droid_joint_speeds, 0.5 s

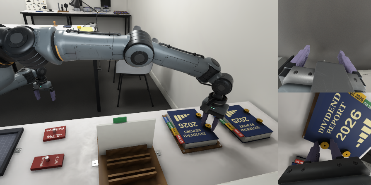R joints -47 99 -25 31 -38 60 101, 124 -907 807, 0 0 -100, 61 79 0, 35. L joints 16 -7 -22 81 -6 -99 28, 491 44 635, 0 0 -100, 0 -100 0, 94. Torso joints 292. Base. Camera -473 -604 1310, 86 1 -52, 5 -100 5

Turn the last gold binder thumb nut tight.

[0.45, 0.09, -0.69, 0.23, 0.53, 0.01, -1.75, 0.63, 0.00, 0.00, 0.00, 0.00, 0.00, 0.00, 0.00, 0.00, 0.000, 0.000, 0.000, 0.000]
